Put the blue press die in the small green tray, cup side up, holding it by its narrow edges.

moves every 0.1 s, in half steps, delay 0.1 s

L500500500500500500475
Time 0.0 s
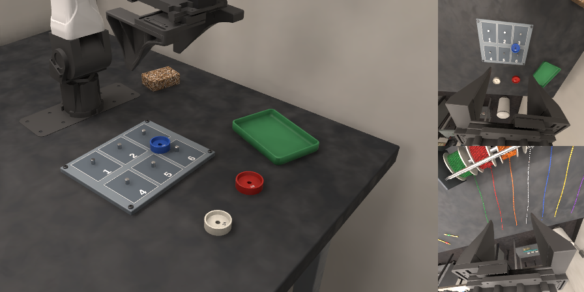C534 R406581264499600502569499572075 L482570395499600500569500572075

L501506502
L501516506
L500534512
L499552517
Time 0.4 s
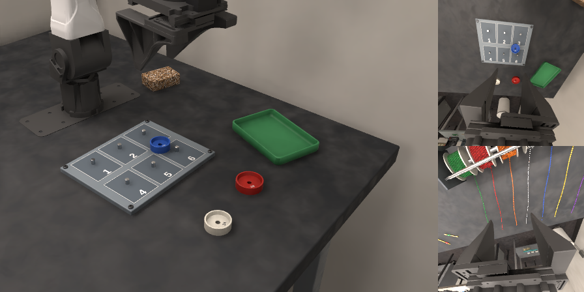C534 R406581264499600502569499572075 L483571396499600500569500572050

L498570520
L499584517
L499588514
L500582512
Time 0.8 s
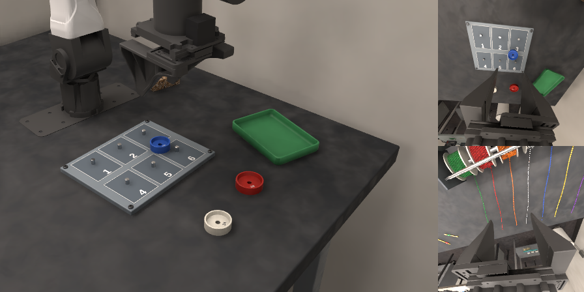C534 R406581265499600502569499572075 L482585399499600500569500572050

L501568509
L500554504
L499540503
L499530503
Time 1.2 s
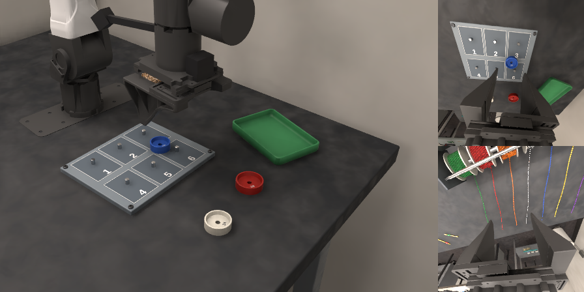C534 R406581265499600502569499572075 L483595400499600500569500572050

L499520503
hold
hold
L501504502
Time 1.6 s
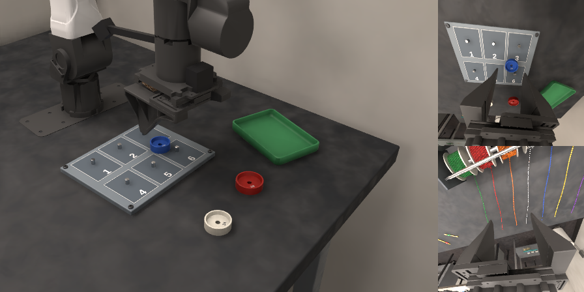C534 R406581265499600502569499572075 L483598400499600500569500572050

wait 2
L498504501
L499512503
L500520504
L498528504
L497532502
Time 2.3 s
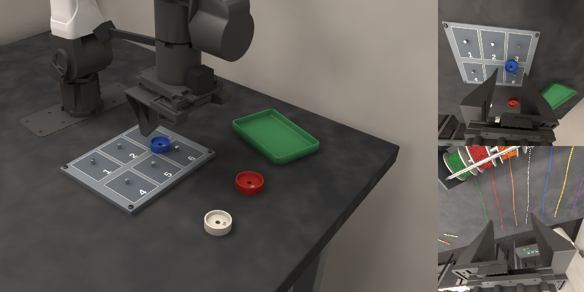C534 R406581264499600502569499572075 L483600400499600500569500572050

L498534501
L501532502
L501524502
L500516500
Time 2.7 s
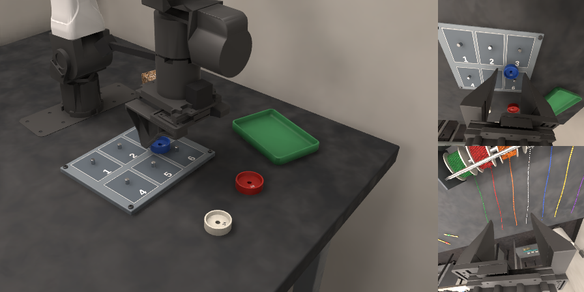C534 R406581265499600502569499572075 L483604400499600500569500572050

L500510500
hold
hold
L498502501501500502460
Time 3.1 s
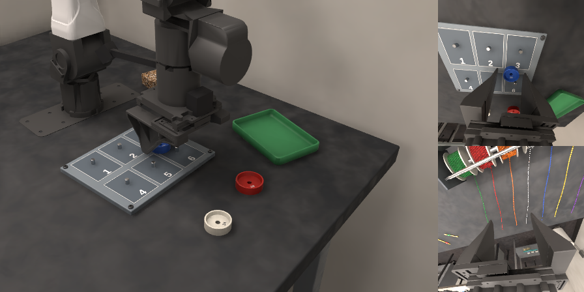C534 R406581265499600502569499572075 L483606400499600500569500572050

L498502501501500502460
L499502503500498500461
hold
L498502501500500500500
hold
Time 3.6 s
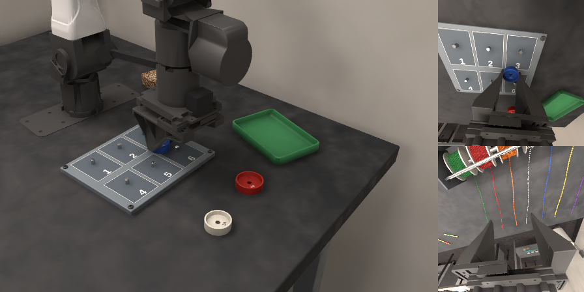C534 R406581264499600502569499572075 L483606400499600500569500572029

hold
L499488503
L502474503
L517456506
L540446509
L566448514
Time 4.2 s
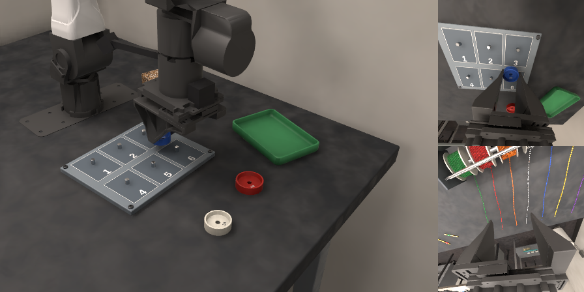C534 R406581265499600502569499572075 L485601401499600501569500573029

L588456520
L601470526
L610482528
L612494529
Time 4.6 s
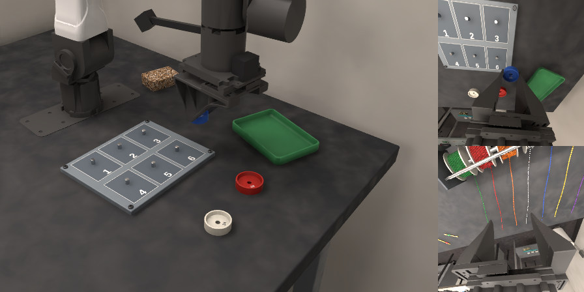C534 R406581265499600502569499572075 L499595404500600500569500573029

L612502529
L601510526
L588516523
L566522517
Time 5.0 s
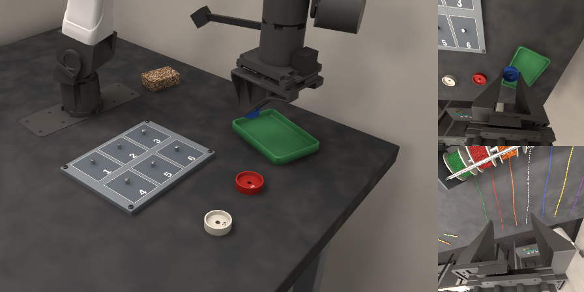C534 R406581264499600502569499572075 L517595409500600500569500572029

L548524511
L529522506
L520518502
hold
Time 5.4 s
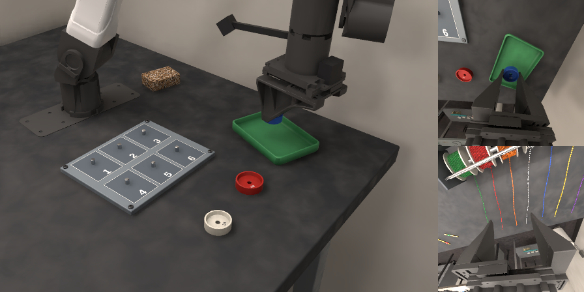C534 R406581265499600502569499572075 L525599411499600501569500573029

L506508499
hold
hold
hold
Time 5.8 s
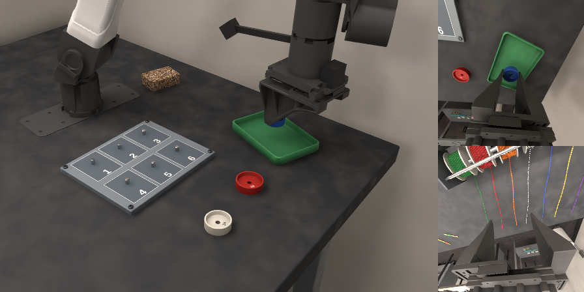C534 R406581265499600502569499572075 L526600411499600501569500573029

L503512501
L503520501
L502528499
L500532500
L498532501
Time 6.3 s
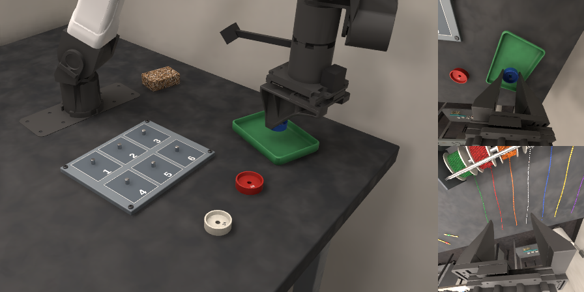C534 R406581265499600502569499572075 L526602411500600501569500573029

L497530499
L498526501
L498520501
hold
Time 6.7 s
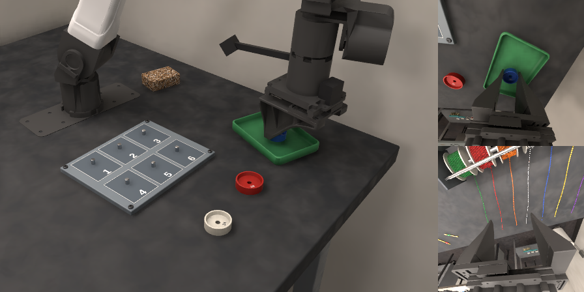C534 R406581265499600502569499572075 L526607411500600501569500573029

hold
L498506501500500500511
hold
hold
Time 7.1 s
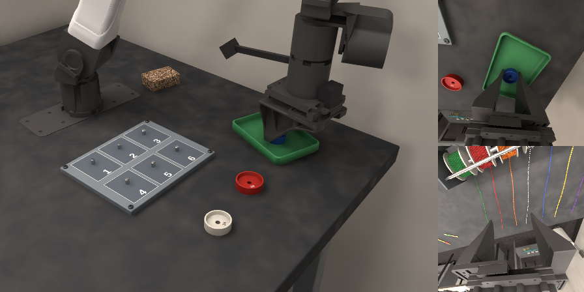C534 R406581265499600502569499572075 L526608411500600501569500572040

hold
L500502500
L498488501
L497466499500500500535
L499432498
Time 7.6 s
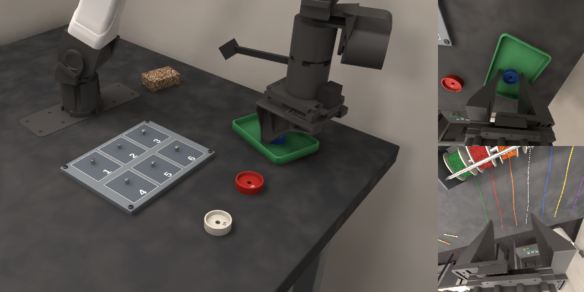C534 R406581265499600502569499572075 L526606411499600501569500572051

L504402500
L504392500499500498500
L499402498
L496426500
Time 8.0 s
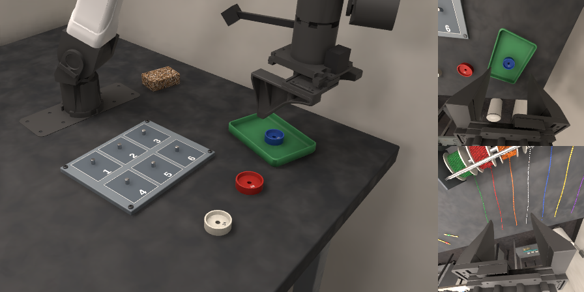C534 R406581264499600502569499572075 L526592411500600501569500572075

L498446504
L501468502
hold
hold
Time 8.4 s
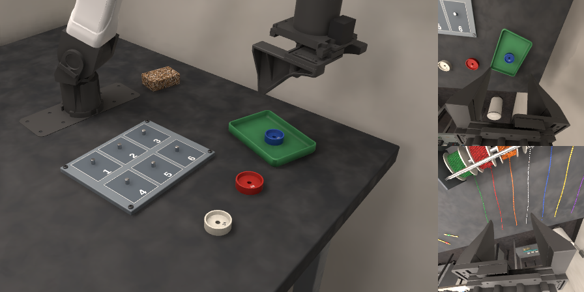C534 R406581265499600502569499572075 L526584411499600501569500573075

hold
hold
hold
hold
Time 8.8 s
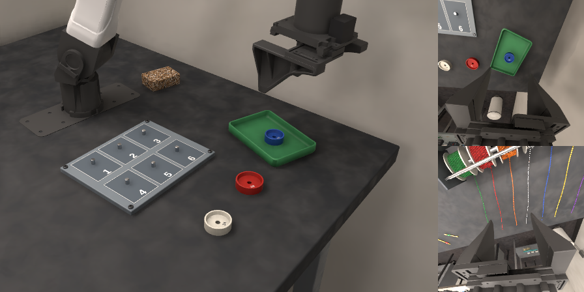C534 R406581265499600502569499572075 L526584411499600501569500573075

hold
hold
hold
hold
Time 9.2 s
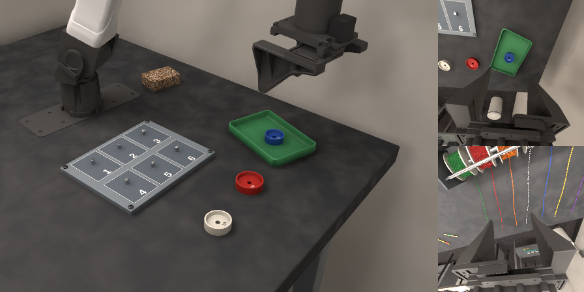C534 R406581265499600502569499572075 L526584411499600501569500573075

done
